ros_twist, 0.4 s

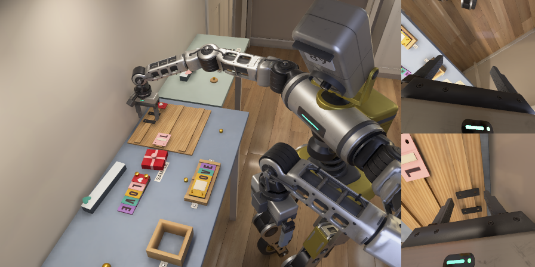R 461 -590 46, 0 0 -100, 77 -64 0, 70. L 358 187 268, 0 0 -100, 0 100 0, 110. Base. Camera 641 518 952, -26 -68 -68, -92 40 -5

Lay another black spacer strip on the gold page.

right_twist: {linear: {x: 0.001, y: 0.002, z: -0.044}, angular: {x: 0.00, y: 0.00, z: -0.02}}
right_gripper: {position: 0.070}
left_twist: {linear: {x: 0.000, y: 0.000, z: 0.000}, angular: {x: 0.00, y: 0.00, z: 0.00}}
left_gripper: {position: 0.110}
cmd_vel: {linear: {x: 0.000, y: 0.000}, angular: {z: 0.000}}
